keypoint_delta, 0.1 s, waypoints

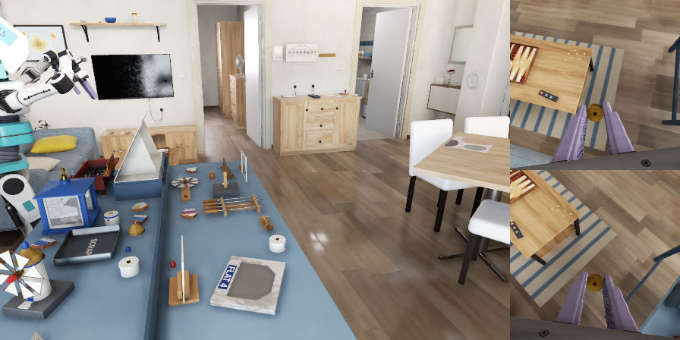R -974 259 2035, 30 89 35, 76 0 -65, 26. L -1203 261 2298, 38 89 25, 55 0 -84, 26. Base. Camera 640, 0 34 94, 100 1 0

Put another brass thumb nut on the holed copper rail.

R500500501519500484480500517 L499499501486501521514501478 B485500506
